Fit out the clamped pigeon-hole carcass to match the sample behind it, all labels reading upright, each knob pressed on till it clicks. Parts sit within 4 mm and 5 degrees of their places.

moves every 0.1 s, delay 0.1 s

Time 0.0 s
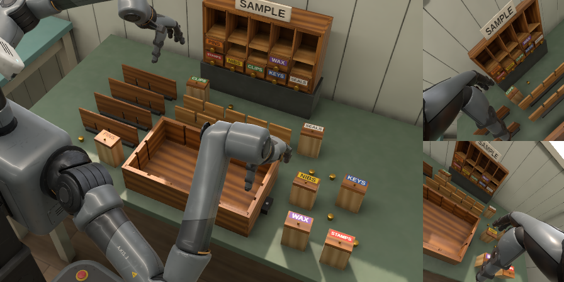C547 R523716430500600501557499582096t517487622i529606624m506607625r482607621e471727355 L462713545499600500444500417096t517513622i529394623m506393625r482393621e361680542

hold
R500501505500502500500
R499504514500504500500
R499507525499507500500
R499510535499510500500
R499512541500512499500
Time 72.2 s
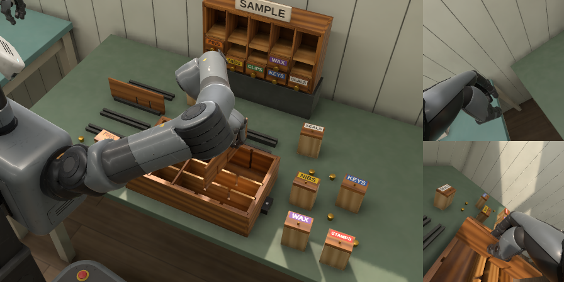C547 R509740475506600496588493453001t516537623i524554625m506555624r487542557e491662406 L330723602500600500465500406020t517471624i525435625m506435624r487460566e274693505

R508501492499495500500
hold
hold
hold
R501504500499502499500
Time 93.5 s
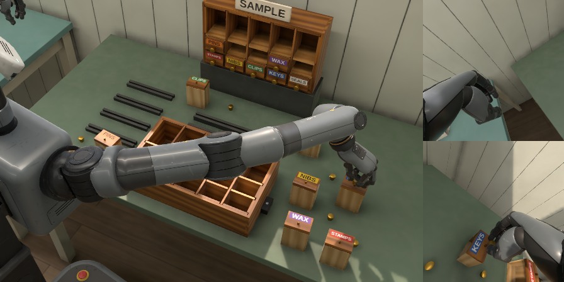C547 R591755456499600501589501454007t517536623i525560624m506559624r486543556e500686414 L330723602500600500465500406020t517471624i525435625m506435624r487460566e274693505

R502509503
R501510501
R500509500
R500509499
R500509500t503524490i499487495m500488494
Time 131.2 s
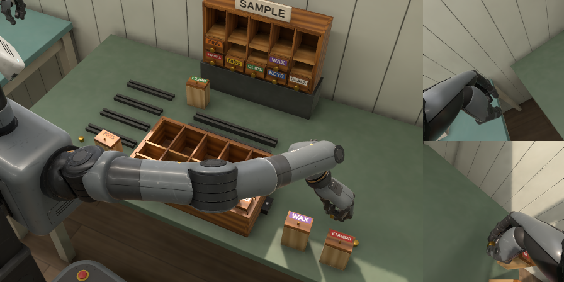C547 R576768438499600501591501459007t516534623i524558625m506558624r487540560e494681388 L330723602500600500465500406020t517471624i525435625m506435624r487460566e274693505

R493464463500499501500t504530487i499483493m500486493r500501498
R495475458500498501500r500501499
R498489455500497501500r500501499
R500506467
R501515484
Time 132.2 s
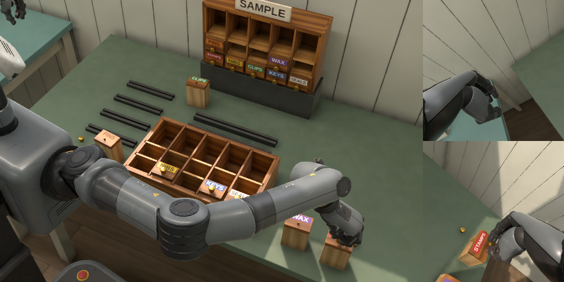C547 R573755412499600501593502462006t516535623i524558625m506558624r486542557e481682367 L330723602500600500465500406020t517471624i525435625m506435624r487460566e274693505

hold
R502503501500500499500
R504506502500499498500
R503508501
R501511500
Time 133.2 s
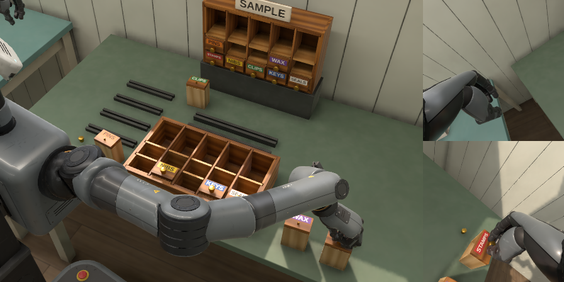C547 R574758412502600501593499463006t516534623i524557625m506558624r486542557e483682369 L329723602501600500465500406020t517471624i525435625m506435624r487460566e274693505

hold
hold
R501498499
R500484500
R499465506500501501500
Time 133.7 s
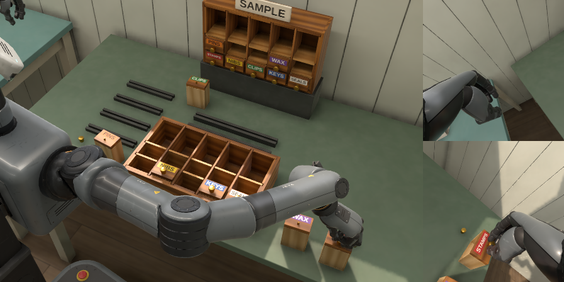C547 R574757412501600500593499463006t516534623i524557625m506558624r486542557e482682368 L330723602500600500466500406020t517471624i525435625m506435624r487460566e274693505

R494450512
R490444517e497501496
R489446519e500502499
R485452522
R477459524500501501500
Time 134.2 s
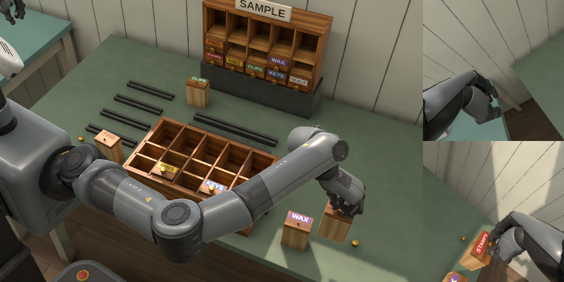C547 R571733418501600500593499462006t516534623i524557625m506558624r486542557e480682366 L330723602500600500466500406020t517471624i525435625m506435624r487460566e274693505

R466470526
R456481527
R450491526
R449497525500501501500
R449500526
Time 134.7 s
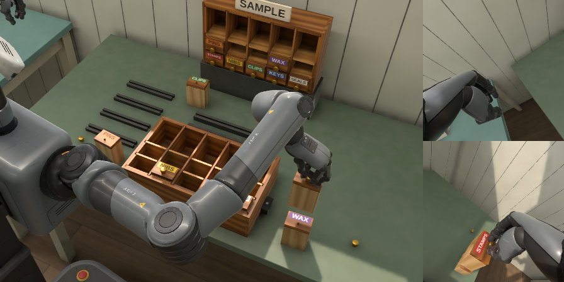C547 R549719432501600500592499461006t516534623i524557625m506558624r486542557e479682364 L330723602500600500466500406020t517471624i525435625m506435624r487460566e274693505

R448500526e502502501
R448500526
R448499526500501501500
R448500526
R448500526
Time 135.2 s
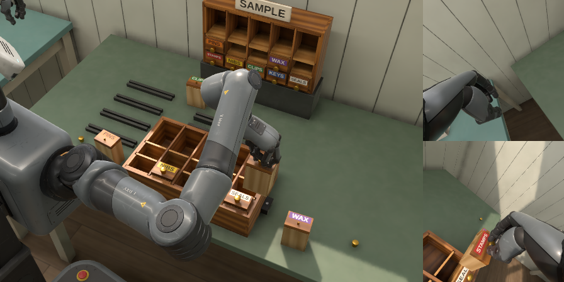C547 R521719445501600500592499460006t516534623i524557625m506558624r486542557e480681366 L330723602500600500465500406020t517471624i525435625m506435624r487460566e274693505

R448500526
R448500526499501500500
R447500526
R447500525500501501500
R447500524e510478542
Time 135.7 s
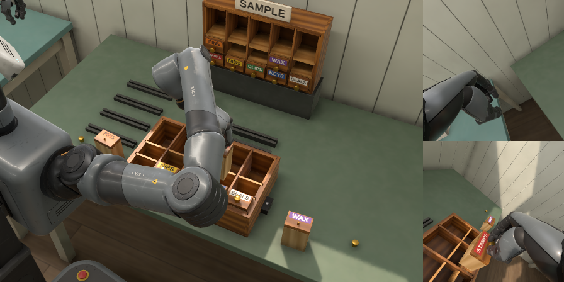C547 R493719458502600499591498459006t516534623i524557625m506558624r486542557e487674379 L330723602500600500465500406020t517471624i525435625m506435624r487460566e274693505

R446501523e506474546
R445502521e503474550
R444504518e496472551
R443504516e486465550
R443505514e476462549
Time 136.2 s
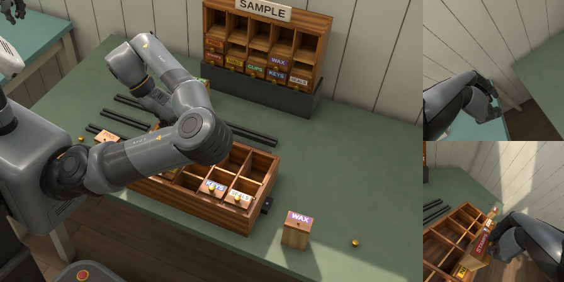C547 R467721467502600499591498458006t516534623i524557625m506558624r486542557e490661404 L330723602500600500465500406020t517471624i525435625m506435624r487460566e274693505

R445507513500501501500e474468548
R451510511
R470516507
R489521503
R499515500
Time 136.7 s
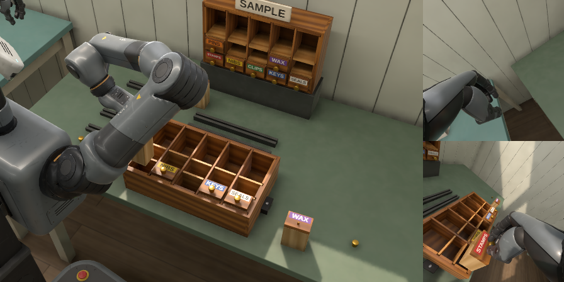C547 R442727473502600498590498457006t516534623i524557625m506558624r486542557e479648429 L330723602500600500466500406020t517471624i525435625m506435624r487460566e274693505

hold
R499500499
hold
hold
hold
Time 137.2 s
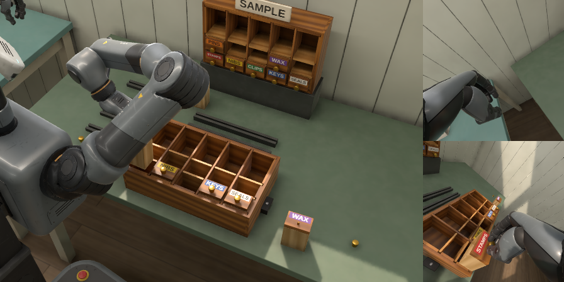C547 R442730472501600499590499457006t516535623i524557625m506558624r486542557e479649431 L330723602500600500465500406020t517471624i525435625m506435624r487460566e274693505

hold
hold
hold
R500499499501500497500
R500499499502499495500
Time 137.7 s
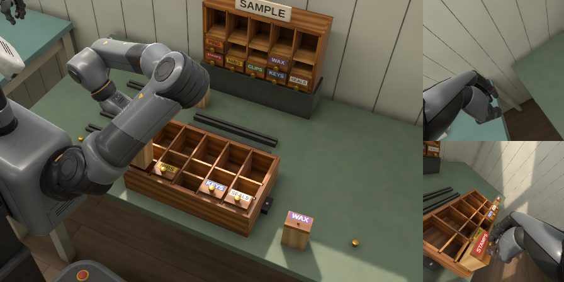C547 R442730472501600499590498457006t516535623i524557625m506558624r486542557e479649431 L330723602500600500465500406020t517471624i525435625m506435624r487460566e274693505

R500504499502499496500
R500510499
R500512499
R501510500
R501509500e497500506
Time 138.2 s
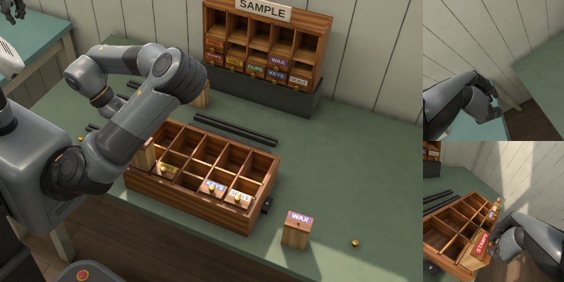C547 R442733472506600501591495458006t516534623i524557625m506558624r486542557e478649434 L330723602500600500465500406020t517471624i525435625m506435624r487460566e274693505

R500508500e496499505
R499505500e498500504
Re500501501
hold
hold
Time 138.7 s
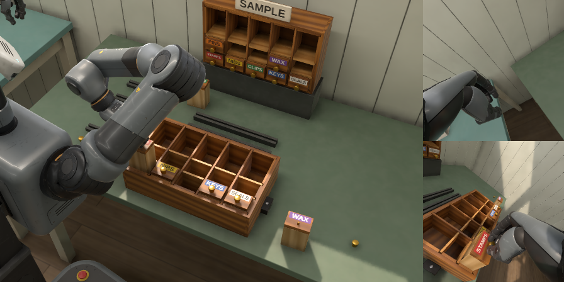C547 R442736472506600501591495458006t516534623i524557625m506558624r486542557e477649436 L330723602500600500465500406020t517471624i525435625m506435624r487460566e274693505

R500506499
R500514499
R501521499500500499500
R501525500501500499500
R500527499
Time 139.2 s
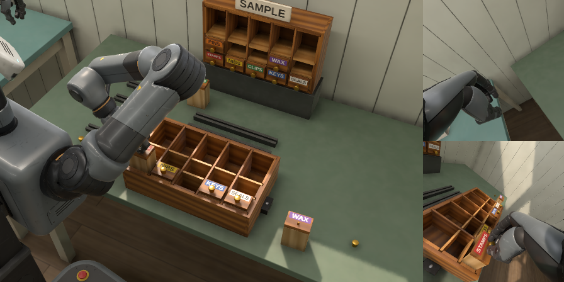C547 R442743472506600501591495458006t516535623i524557625m506558624r486542557e477651440 L330723602500600500465500406020t517471624i525435625m506435624r487460566e274693505

R500527499
R500523500
R500518500t503523491i499488495m500489494
R500511500t501508498i500496499m500496499
R501507500t500499500i500501500m500501500e497501504
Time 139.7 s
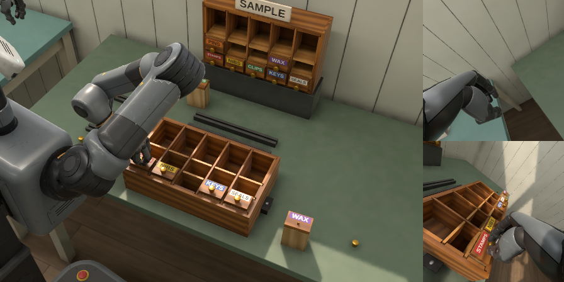C547 R442755472506600502591495458007t516534623i524558625m506558624r486542557e477657449 L330723602500600500465500406020t517471624i525435625m506435624r487460566e274693505

Rt500499500i500501500m500501500
Rt500499500i500502500m500502500
Rt500498500i500502500m500503500
Rt500495500i501506500m500506500r500499501
Rt501493500i501508500m500508500r500499505
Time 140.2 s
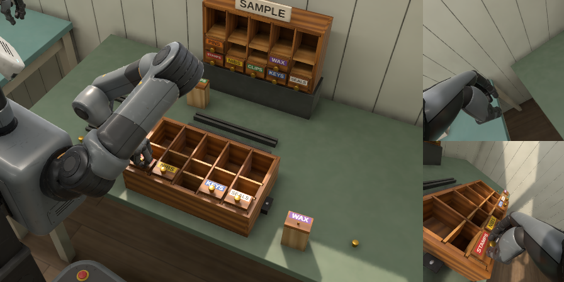C547 R442757472506600502591495458014t516531623i525561625m506561624r486542557e476657450 L330723602500600500465500406020t517471624i525435625m506435624r487460566e274693505

Ri501506500m500506500r500498506
Rt501498500m500503500r500498506
R499496500t500498500i500503500m500503500r500499505
R499485500t500499500r500500504
R496478507500497500500
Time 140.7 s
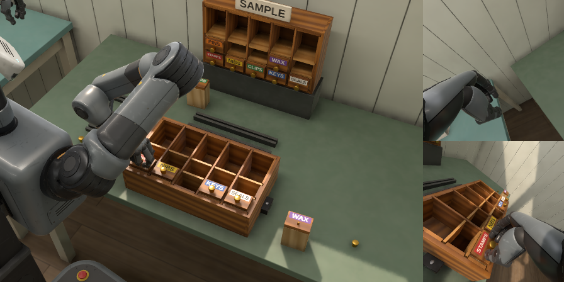C547 R442755472506600502591495458027t517525623i525569625m506569624r487540565e476657449 L330723602500600500465500406020t517471624i525435625m506435624r487460566e274693505

R487483524499491500500
R478492540499485501500
R473497548499482501500
R473499549500481501500e475502527
R473501547500481501500e474503525
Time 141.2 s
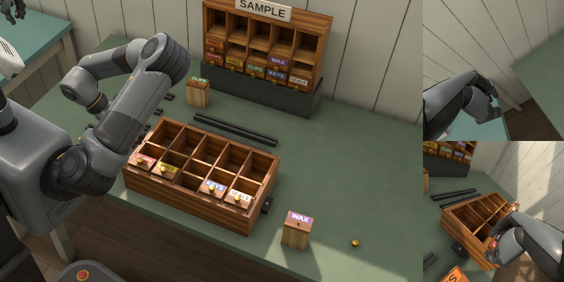C547 R432749489505600501598495480029t517524623i526570625m506570624r487540566e470655455 L330723602500600500466500406020t517471624i525435625m506435624r487460566e274693505

R471503544500481501500
R468508540500480501500
R465515535500480501500
R460522528500481501500
R457526522501482501500
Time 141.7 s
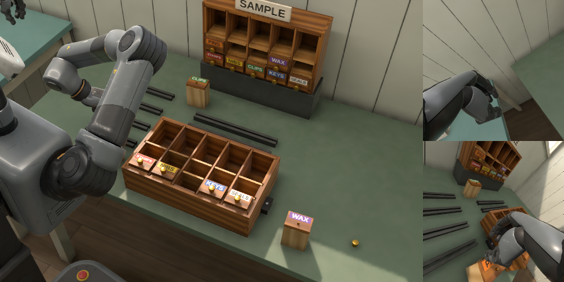C547 R415754510503600501599497515029t517524623i526570625m506570624r487540566e456659469 L330723602500600500466500406020t517471624i525435625m506435624r487460566e274693505

R457529518501482502500
R457531515500482502500
R457531514500482501500
R460529513500483501500e473526515
R469523511500487501500e486529512
